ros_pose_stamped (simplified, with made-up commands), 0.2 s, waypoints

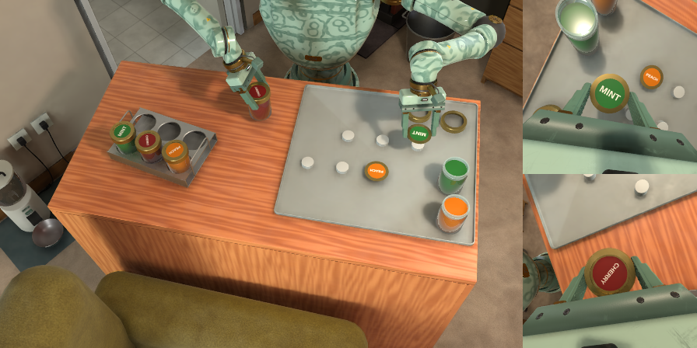R 496 -99 113, 7 42 -90, 99 -15 0, 74. L 552 364 109, 40 10 -91, 23 -97 0, 66. Base. Camera 1493 250 1297, -51 -20 -84, -23 97 -9
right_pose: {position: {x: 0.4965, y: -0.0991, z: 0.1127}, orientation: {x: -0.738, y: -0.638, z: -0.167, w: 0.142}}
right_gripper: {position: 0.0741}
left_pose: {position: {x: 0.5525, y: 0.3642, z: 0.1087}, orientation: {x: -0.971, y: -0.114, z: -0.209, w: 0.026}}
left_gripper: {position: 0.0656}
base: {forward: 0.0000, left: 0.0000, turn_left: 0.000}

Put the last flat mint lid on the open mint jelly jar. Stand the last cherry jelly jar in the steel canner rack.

right_pose: {position: {x: 0.4967, y: -0.0994, z: 0.1138}, orientation: {x: -0.739, y: -0.637, z: -0.169, w: 0.142}}
right_gripper: {position: 0.0635}
left_pose: {position: {x: 0.5719, y: 0.4125, z: 0.1290}, orientation: {x: -0.963, y: -0.160, z: -0.211, w: 0.038}}
left_gripper: {position: 0.0578}
base: {forward: -0.0001, left: 0.0000, turn_left: 0.000}
